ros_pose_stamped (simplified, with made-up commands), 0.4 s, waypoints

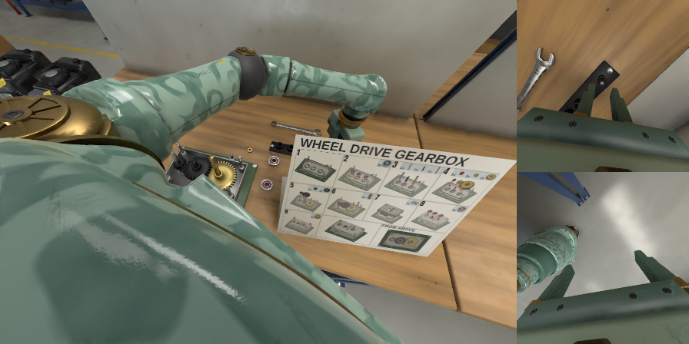R 120 -527 129, 0 -1 -100, 1 -100 1, 110. L 548 83 70, 0 0 -100, -59 -80 0, 28. Base. Head 40 60. Camera 106 43 539, 38 32 -87, 64 -77 0
right_pose: {position: {x: 0.1202, y: -0.5267, z: 0.1294}, orientation: {x: 1.000, y: 0.003, z: -0.001, w: 0.004}}
right_gripper: {position: 0.1100}
left_pose: {position: {x: 0.5484, y: 0.0831, z: 0.0696}, orientation: {x: 0.950, y: -0.313, z: -0.002, w: 0.000}}
left_gripper: {position: 0.0280}
base: {forward: 0.0000, left: 0.0000, turn_left: 0.000}
head: {pan: 0.699, tilt: 1.050}

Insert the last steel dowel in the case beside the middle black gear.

right_pose: {position: {x: 0.1202, y: -0.5266, z: 0.1294}, orientation: {x: 1.000, y: 0.003, z: -0.001, w: 0.004}}
left_pose: {position: {x: 0.5514, y: 0.0842, z: 0.0336}, orientation: {x: 0.950, y: -0.313, z: -0.002, w: 0.000}}
base: {forward: 0.0000, left: 0.0001, turn_left: 0.000}
